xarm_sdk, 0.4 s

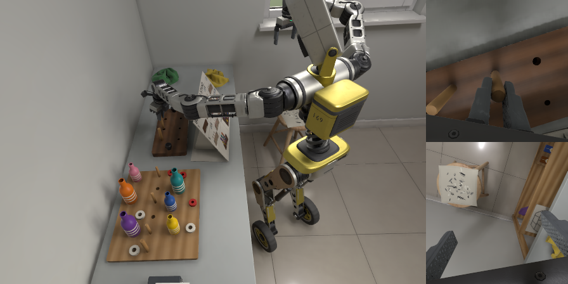R 498 -238 362, 0 0 -100, 0 100 0, 110. L 557 515 119, 18 11 -98, 52 -86 0, 15. Base. Camera -506 743 1003, 62 -31 -73, -49 -87 -5
right.set_servo_cartesian([498.3, -238.4, 362.1, 180.0, 0.0, -180.0])
right.set_gripper_position(850)
left.set_servo_cartesian([556.6, 514.7, 119.4, 180.0, -12.0, 31.0])
left.set_gripper_position(116)
base.move(0.0, 0.0, 0.0)

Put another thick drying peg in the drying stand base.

left.set_servo_cartesian([555.3, 514.7, 107.7, 180.0, -12.0, 31.0])
left.set_gripper_position(0)
